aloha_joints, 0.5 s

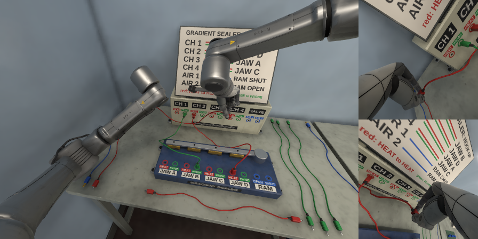R joints 115 49 -111 101 -100 85 -82, 601 -196 207, -13 -26 -96, 85 -52 3, 0, tips 17 38 134, 18 61 135, 7 48 68, -11 46 60. L joints 52 24 -37 97 16 -99 26, 737 153 150, 9 36 -93, -97 23 0, 1, tips 17 -38 134, 17 -63 135, 7 -47 69, -11 -45 61. Torso joints 738. Base. Head 0 41. Camera 141 0 584, 75 0 -66, 0 -100 0
[0.910, 0.424, -0.643, 1.698, 0.280, -1.723, 0.458, 0.00, 0.017, -0.038, 0.134, 0.017, -0.063, 0.135, 0.007, -0.047, 0.069, -0.011, -0.045, 0.061, 2.005, 0.855, -1.940, 1.770, -1.754, 1.475, -1.429, 0.00, 0.017, 0.038, 0.134, 0.018, 0.061, 0.135, 0.007, 0.048, 0.068, -0.011, 0.046, 0.060, 0.738, 0.000, 0.000, 0.000, -0.001, 0.721]

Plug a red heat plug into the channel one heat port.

[0.902, 0.439, -0.517, 1.783, 0.491, -1.660, 0.387, 0.00, 0.018, -0.055, 0.128, 0.020, -0.045, 0.128, 0.007, -0.048, 0.067, -0.011, -0.046, 0.061, 2.060, 0.873, -1.876, 1.733, -1.564, 1.596, -1.163, 0.00, 0.022, 0.075, 0.115, 0.025, 0.026, 0.115, 0.007, 0.048, 0.068, -0.011, 0.047, 0.060, 0.738, 0.000, 0.000, 0.000, -0.002, 0.721]
